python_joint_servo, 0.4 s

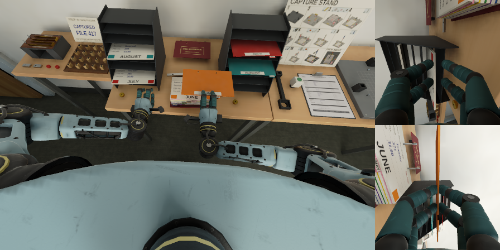R joints 27 33 -87 117 -63 -84 94, 442 -57 165, 100 1 2, -2 0 100, 0, tips 19 -5 130, 19 7 131, -19 7 131, -19 -6 130. L joints 53 57 -108 119 -36 -74 116, 487 217 90, 96 5 -29, -29 -2 -96, 12, tips 19 14 131, 19 -14 132, -19 -15 131, -19 14 131. Torso joints 699. Base. Head 4 67. Camera 111 4 615, 39 2 -92, 6 -100 0
right.servo_j([0.464, 0.568, -1.522, 2.036, -1.106, -1.474, 1.643])
right.gripper.move(0.000)
right.move_thumb(0.019, -0.005, 0.130)
right.move_index(0.019, 0.007, 0.131)
right.move_middle(-0.019, 0.007, 0.131)
right.move_ring(-0.019, -0.006, 0.130)
left.servo_j([0.928, 1.002, -1.887, 2.078, -0.628, -1.293, 2.023])
left.gripper.move(0.012)
left.move_thumb(0.019, 0.014, 0.131)
left.move_index(0.019, -0.014, 0.132)
left.move_middle(-0.019, -0.015, 0.131)
left.move_ring(-0.019, 0.014, 0.131)
torso.move(0.699)
base.move(0.000, 0.000, 0.000)
head.move(0.063, 1.166)

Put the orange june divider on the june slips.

right.servo_j([0.520, 0.306, -1.497, 1.660, -1.078, -1.372, 1.727])
right.move_thumb(0.019, 0.011, 0.121)
right.move_index(0.019, -0.019, 0.115)
right.move_middle(-0.019, -0.019, 0.115)
right.move_ring(-0.019, 0.017, 0.115)
left.servo_j([0.962, 1.180, -1.904, 1.965, -0.732, -1.062, 2.197])
left.move_index(0.019, -0.013, 0.131)
left.move_middle(-0.019, -0.014, 0.131)
left.move_ring(-0.019, 0.014, 0.130)
